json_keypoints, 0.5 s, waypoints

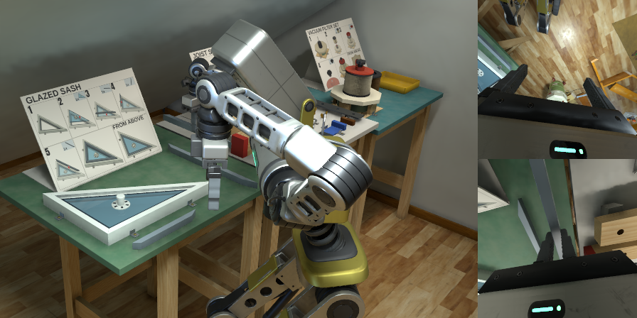R 240 -583 87, 0 0 -100, -70 -71 0, 16. L 229 253 319, 0 0 -100, 0 100 0, 110. Base. Camera 290 1282 906, -10 -89 -45, -100 8 6
{"right": {"points": [239.2, -582.7, 207.0, 252.1, -570.5, 87.0, 227.1, -595.7, 87.0]}, "left": {"points": [229.2, 252.7, 439.3, 229.2, 317.9, 319.4, 229.2, 187.9, 319.2]}, "base": [0.0, 0.0, 0.000]}

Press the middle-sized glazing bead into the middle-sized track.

{"right": {"points": [271.5, -399.9, 213.9, 273.7, -391.3, 93.8, 266.6, -410.2, 94.0]}, "left": {"points": [229.3, 252.9, 439.2, 229.3, 318.0, 319.2, 229.4, 188.0, 319.2]}}
